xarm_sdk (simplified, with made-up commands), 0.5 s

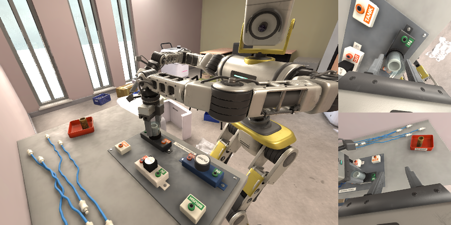R 464 -293 172, 71 31 -64, 40 -92 0, 56. L 452 -93 74, 1 0 -100, -77 -63 -1, 58. Base. Camera 593 417 426, -34 -81 -47, -91 40 -4
right.set_servo_cartesian([464.3, -293.2, 172.0, -180.0, -50.5, 23.3])
right.set_gripper_position(435)
left.set_servo_cartesian([452.1, -93.0, 74.0, -179.7, -0.1, -50.7])
left.set_gripper_position(450)
base.move(0.0, 0.0, 0.0)

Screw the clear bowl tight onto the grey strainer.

right.set_servo_cartesian([463.9, -293.1, 170.3, -179.8, -50.4, 23.2])
left.set_servo_cartesian([451.7, -92.9, 72.1, -180.0, -0.2, 12.5])
base.move(-0.2, 0.0, 0.0)
